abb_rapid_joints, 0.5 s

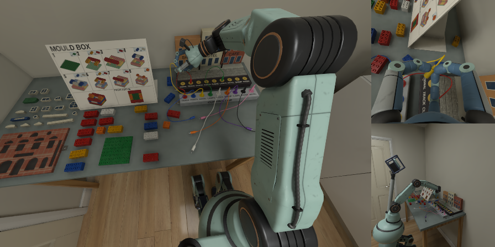R joints 1 28 76 57 66 -3, 600 183 152, 16 77 -62, 93 -33 -16, 5, tips 0 -12 132, 6 7 130, -6 8 131. Torso joints 139. Base. Camera 51 202 552, 49 -6 -87, -12 -99 0
MoveAbsJ [1.0,28.4,76.2,57.5,66.0,-3.2], vmax, fine, tool0;
g_MoveTo 5.4;
Set_thumb [0.0,-12.3,131.7];
Set_index [6.0,7.1,130.4];
Set_middle [-6.2,8.4,130.9];
Set_torso [139.4];
Set_base [0.0,0.0,0.0];

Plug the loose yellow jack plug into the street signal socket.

MoveAbsJ [3.2,40.2,71.6,68.3,67.6,-34.4], vmax, fine, tool0;
g_MoveTo 0.0;
Set_thumb [0.0,0.1,123.8];
Set_index [-5.5,-2.9,119.9];
Set_middle [4.8,-3.0,119.4];
Set_base [0.0,0.1,0.0];
